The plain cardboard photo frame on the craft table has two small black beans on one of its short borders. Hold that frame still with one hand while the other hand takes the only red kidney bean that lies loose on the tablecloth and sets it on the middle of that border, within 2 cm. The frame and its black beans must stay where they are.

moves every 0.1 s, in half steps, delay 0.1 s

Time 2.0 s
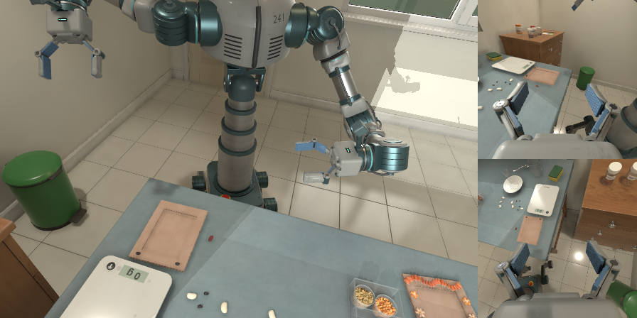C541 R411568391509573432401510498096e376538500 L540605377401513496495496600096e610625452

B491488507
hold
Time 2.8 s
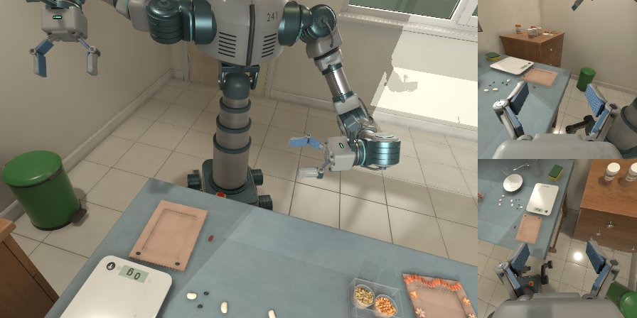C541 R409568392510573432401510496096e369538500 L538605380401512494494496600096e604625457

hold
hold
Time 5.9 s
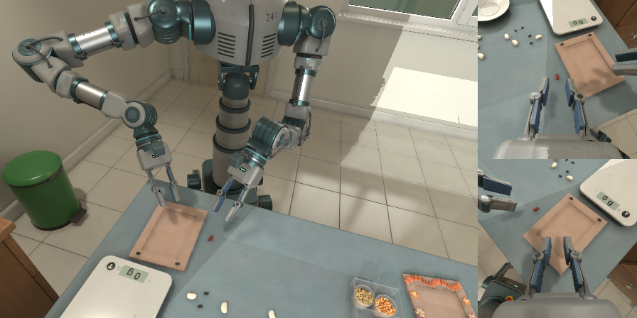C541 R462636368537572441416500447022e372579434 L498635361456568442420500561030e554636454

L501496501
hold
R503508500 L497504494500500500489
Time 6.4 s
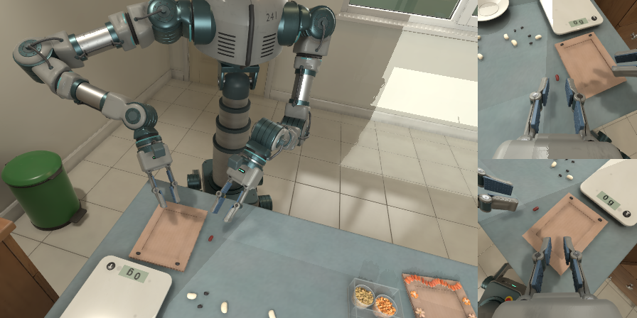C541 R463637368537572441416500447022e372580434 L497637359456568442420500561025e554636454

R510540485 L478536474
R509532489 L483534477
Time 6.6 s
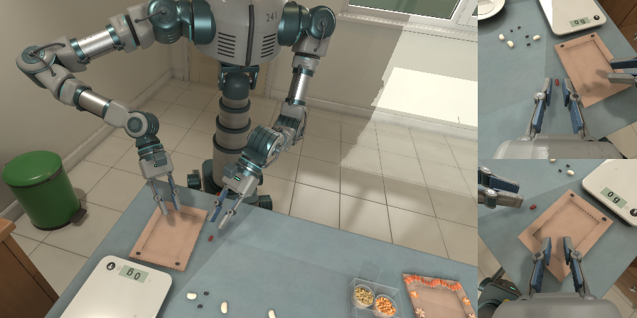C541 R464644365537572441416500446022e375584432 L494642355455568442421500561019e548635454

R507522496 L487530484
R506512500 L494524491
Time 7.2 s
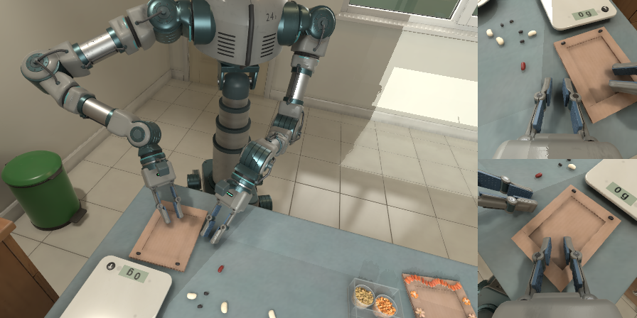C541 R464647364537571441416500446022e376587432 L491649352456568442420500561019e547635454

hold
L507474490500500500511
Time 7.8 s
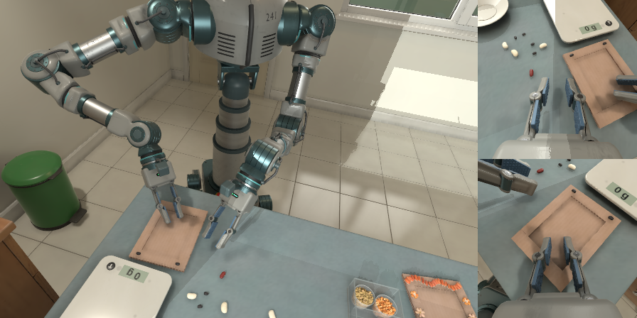C541 R465647364537571441416500446022e376587432 L496641342455568441420500560030e549629444

L525510439499500501500
L516522456
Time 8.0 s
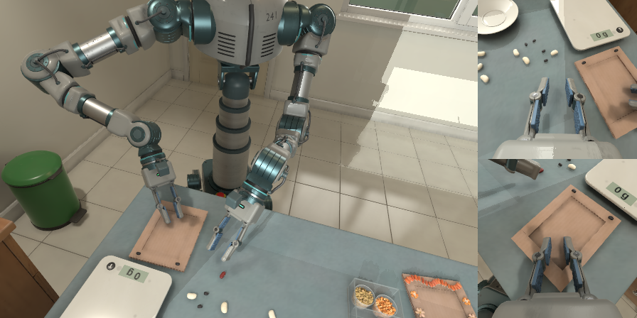C541 R465647364537571441416500446022e376586432 L498642337455568442420500561030e549627441

L510526473497500500500
L503526489
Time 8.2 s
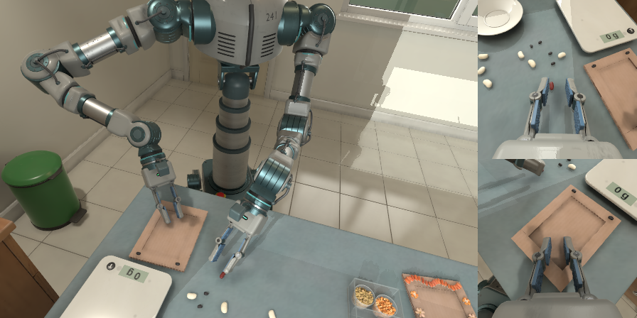C541 R465647364537571441416500446022e376586432 L500645332455567441421499561030e550625438

L499518496
L500510500
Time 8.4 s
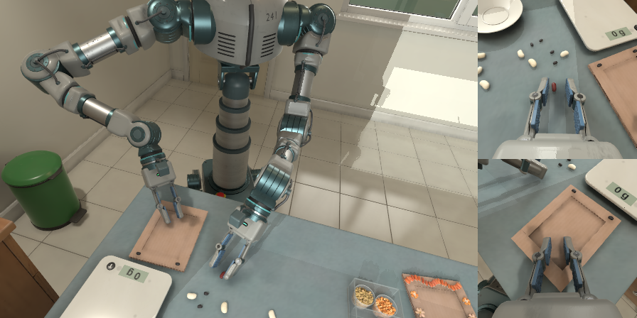C541 R465647364537571441416500446022e376586432 L500648331455567441421500561030e550624438

hold
hold
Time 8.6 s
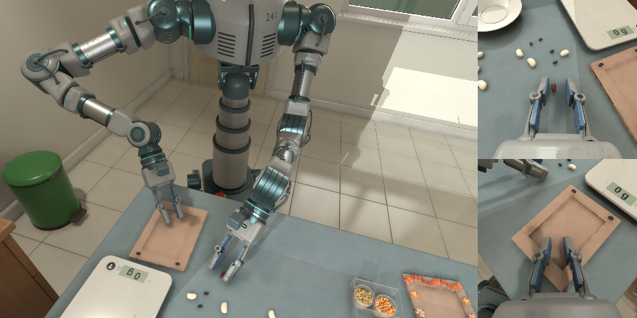C541 R465647364537571441416500446022e376586432 L499649331455567441421500561030e549624438

L506498494
L507498490
L506498492
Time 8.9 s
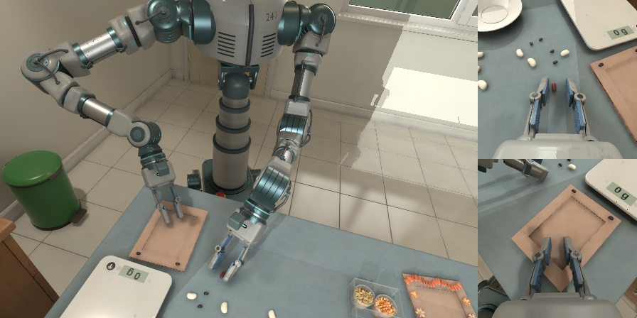C541 R465647364537571441416500446022e376586432 L500649331455567441421500561030e549624438

hold
hold
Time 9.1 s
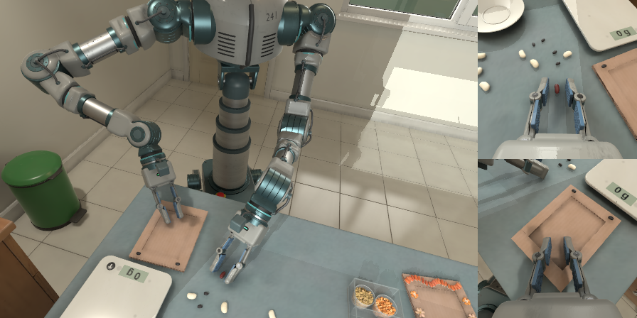C541 R465647364537571441416500446022e376586432 L500649329455567441421500561030e549623437

L501498501500500500477
hold
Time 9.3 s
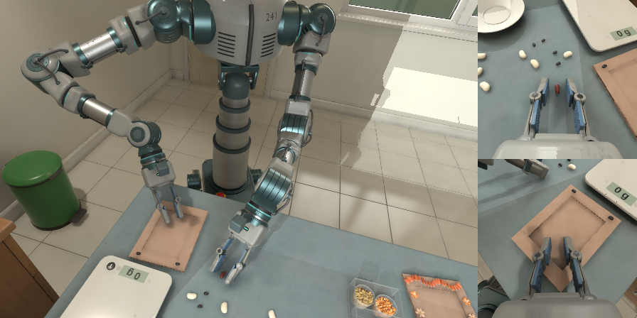C541 R465647364537571441416500446022e376586432 L500649329455567441421500561030e549623437

hold
hold
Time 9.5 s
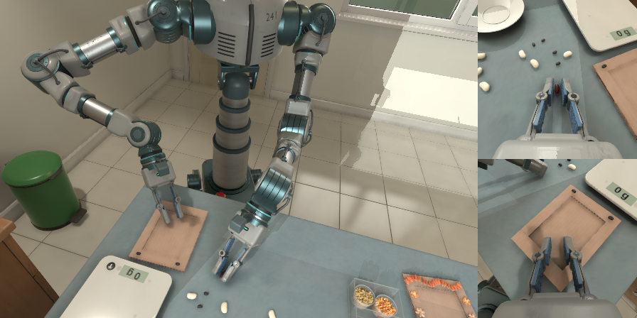C541 R465647364537571441416500446022e376586432 L500649329455567441421500561008e549623437

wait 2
L501494501
L500482503
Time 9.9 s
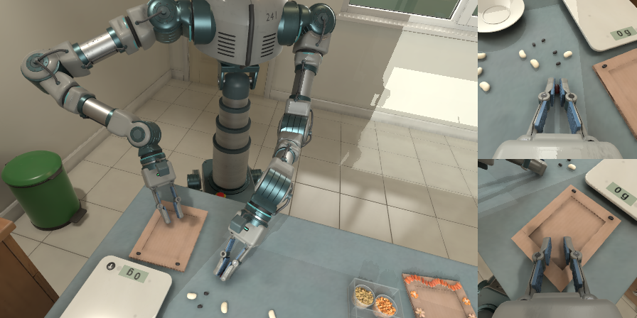C541 R465647364537571441416500446022e376586432 L500649329455567441421500561008e549623437

L497468503
L491460503
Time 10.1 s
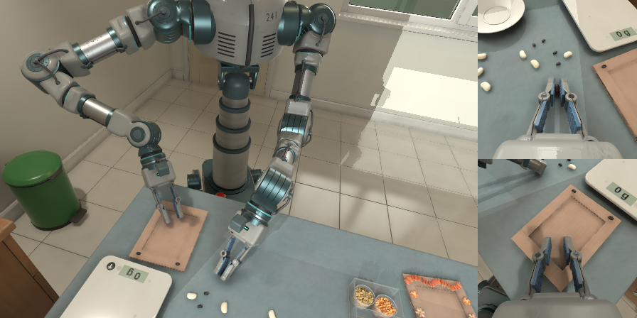C541 R465647364537571441416500446022e376586432 L500648329455567441421500561008e549623437

L487458504e496488487
L490472504
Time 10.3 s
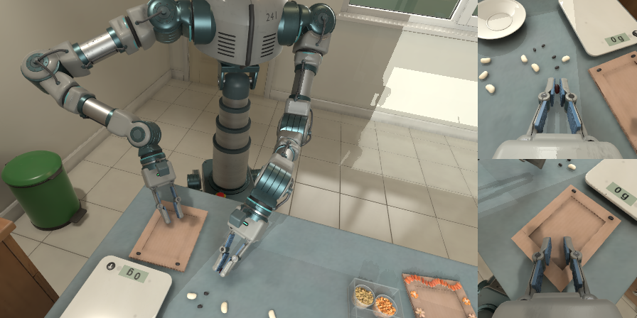C541 R465647364537571441416500446022e376586432 L499644330455567441421500561008e549623436

hold
hold
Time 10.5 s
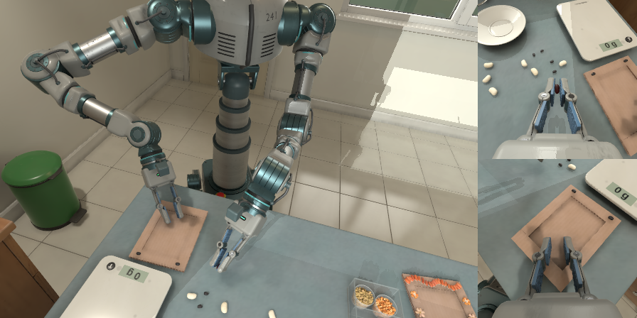C541 R465647364537571441416500446022e376586432 L498641330455567441420500561008e549622435

hold
L477482505500506500500
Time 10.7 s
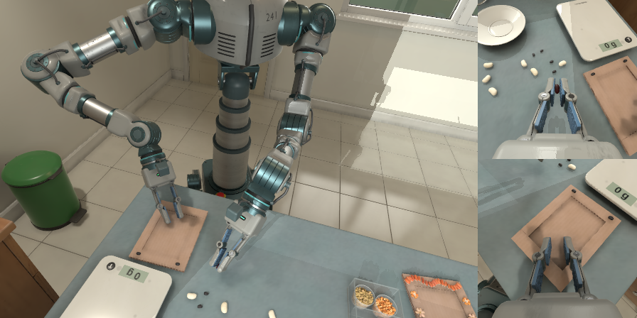C541 R465647364537571441416500446022e376586432 L498641330455567441421500561008e549622435

L452470511500512500500
L429468516500514500500
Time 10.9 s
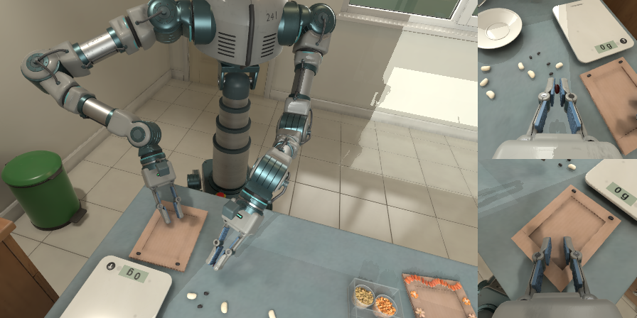C541 R465647364537571441416500446022e376586432 L494638330453567442422500563008e548621435

L415476519500516500500
L409490519500518500500
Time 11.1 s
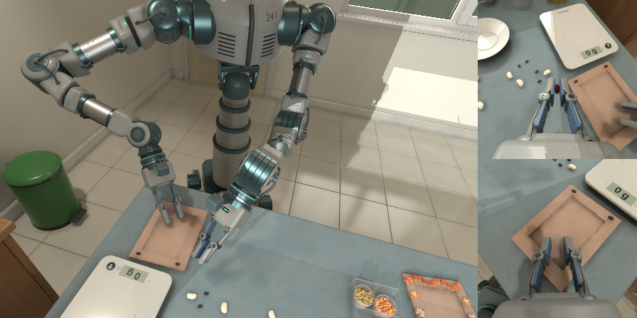C541 R465647364537571441416500446022e376586432 L483635332449567446427500569008e542618433

L411506520500520500500e473470481
L423520519500518500500e489472480
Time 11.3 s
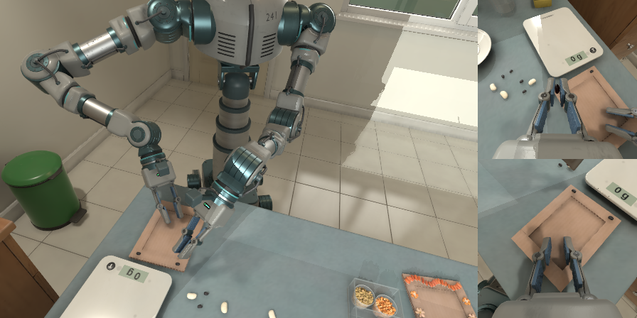C541 R465647364537571441416500446022e376586432 L475636334446567449431500573008e539616432

L443532514500514500500e493476482
L462536509499510501500e496482487
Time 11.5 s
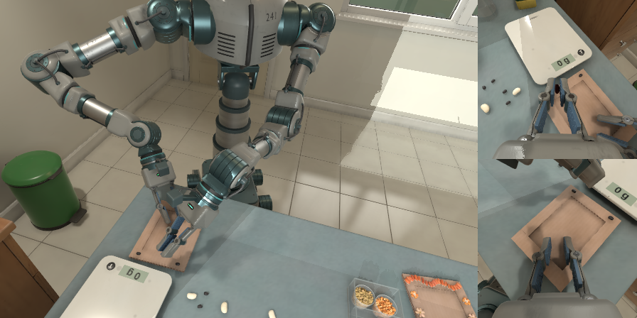C541 R465647364538571441416500446022e376587432 L467639335443567453436500577008e538613430

L480536505499506501500e496488493
L493530504
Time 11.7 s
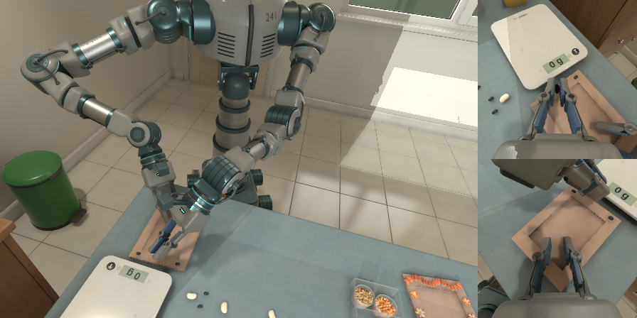C541 R465647364537571441416500446022e376587432 L463643336442567454438500579008e538612429

L499520504
L501510504
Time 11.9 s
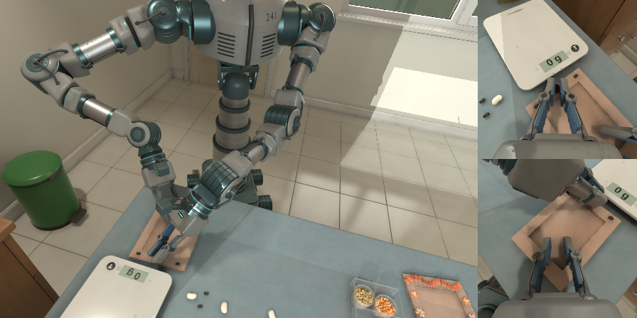C541 R465647364537571441416500446022e376587432 L463646336441567454439500579008e537611429

L503502503
hold
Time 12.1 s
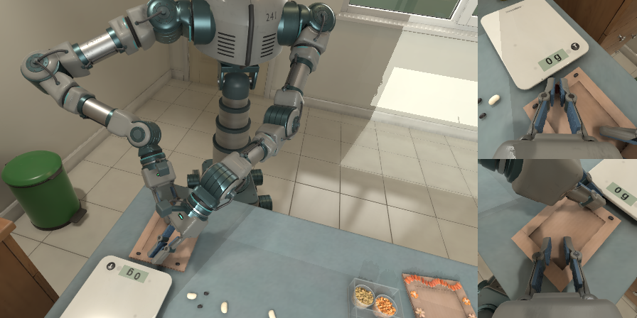C541 R465647364537571441416500446022e376587432 L463647336441567454439500579008e537612429

hold
L501498501500500500512
hold
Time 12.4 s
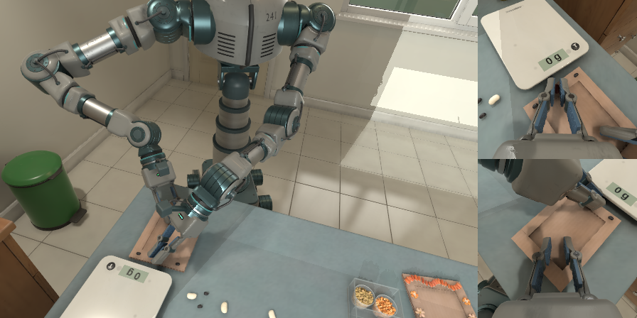C541 R465647364537571441416500446022e376587432 L463647336441567454439500579010e537612429

hold
hold
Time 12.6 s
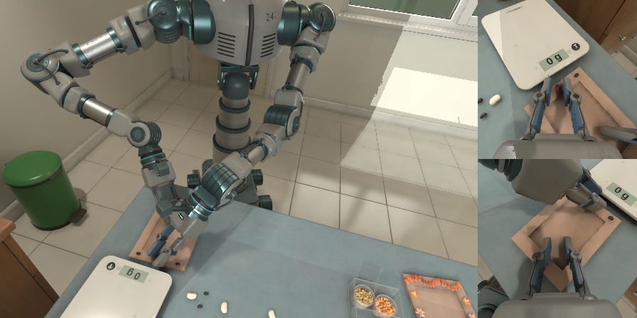C541 R465647364537571441416500446022e376587432 L463647336441567454439500579020e537612429

L504488504
L506468506
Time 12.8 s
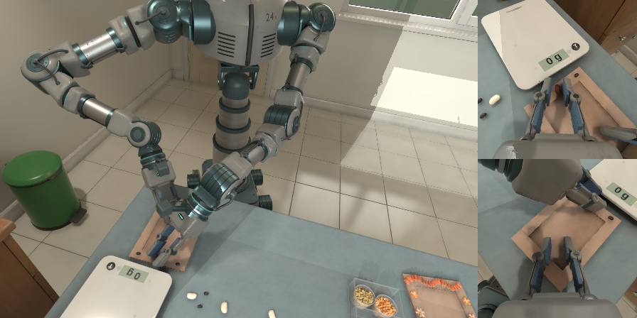C541 R465647364537571441416500446022e376587432 L463647336441567454439500579020e537612429

R500492503 L513446513
R497472506 L524430521
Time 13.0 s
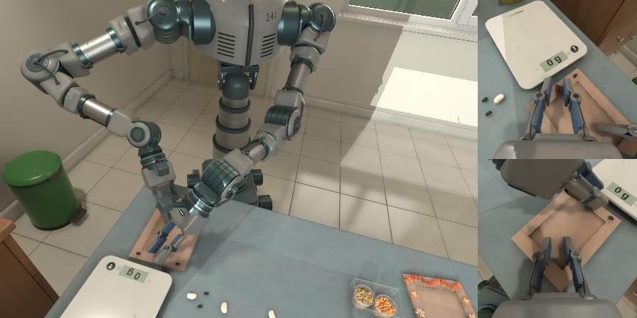C541 R464647364537572441416500447022e376586432 L464641337441567454439500579020e539613430

R489446508 L538426530
R476428512 L548428537e540518503
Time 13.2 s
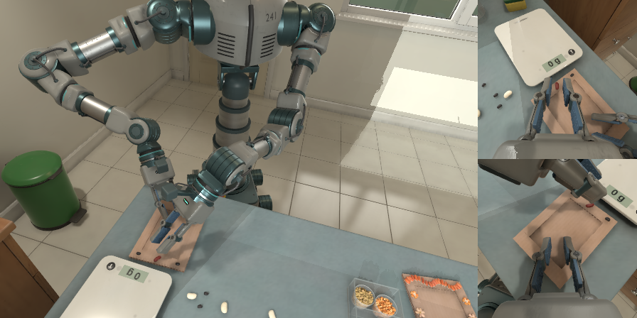C541 R464643365537572441416500446022e375585432 L466635339441567454439500579020e540614430

R459424515 L549442539
R446432516500498500500 L542456534
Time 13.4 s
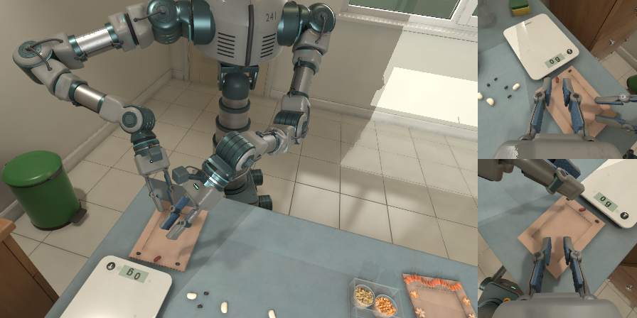C541 R460635366537572441415500447022e372580434 L472628343441567454438500579020e545617431

R443444514 L528472523
R450458509 L513488510
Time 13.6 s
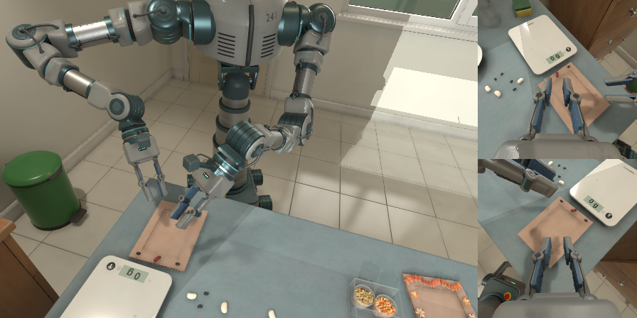C541 R452627367538571441416500446022e367569442 L476624347441567454439500579020e549620432

R467472504
R486488503 L501496501
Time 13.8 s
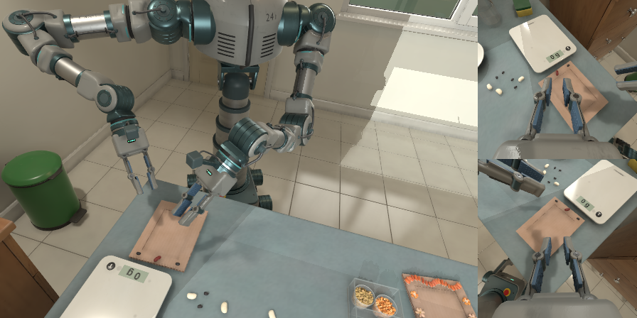C541 R449624368538571441416500446022e366566445 L477624347441567454439500579020e549620432

hold
hold
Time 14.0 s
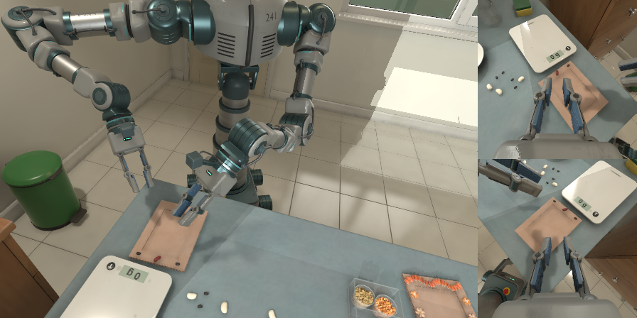C541 R447624368538571441416500446022e365564446 L477624347441567454439500579020e549619432

hold
R501496501
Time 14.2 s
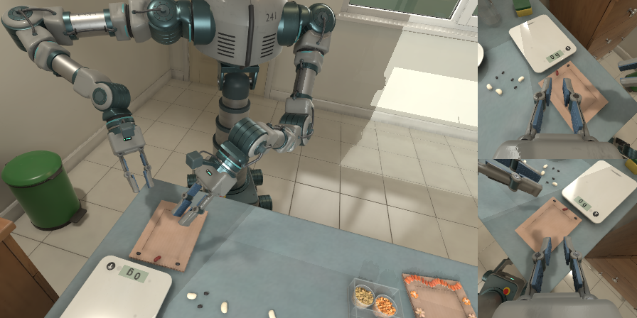C541 R447624368538571441416500446022e365564446 L476624347441567454439500579020e549619432

hold
hold
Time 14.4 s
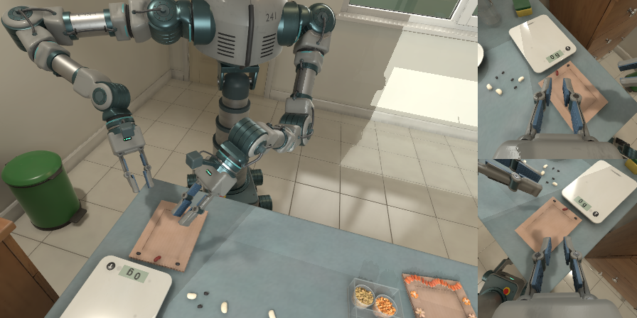C541 R447624368538571441416500446022e365564446 L476624347441567454439500579020e549619432

hold
hold
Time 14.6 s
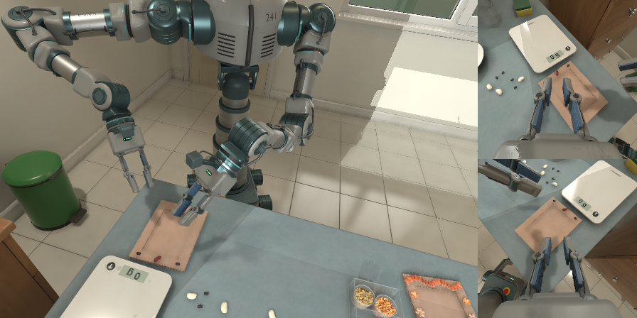C541 R447624368538571441416500446022e365564446 L476624347441567454439500579020e549619432

done
